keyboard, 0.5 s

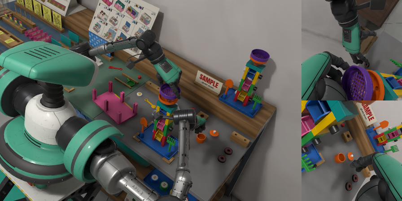R 249 890 773, 24 96 -11, 33 2 94, 94, tips 15 -8 124, 24 101 126, 6 101 125, -10 40 66, -22 39 59. L 150 758 896, 24 94 24, -69 -1 73, 51, tips 15 -4 125, 15 -95 126, 6 -45 63, -10 -43 56, -22 -42 51. Base. Camera 1079, 7 67 73, 99 -10 0

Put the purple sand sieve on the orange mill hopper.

R> x1 L> a1 f5 w2 e1 x15
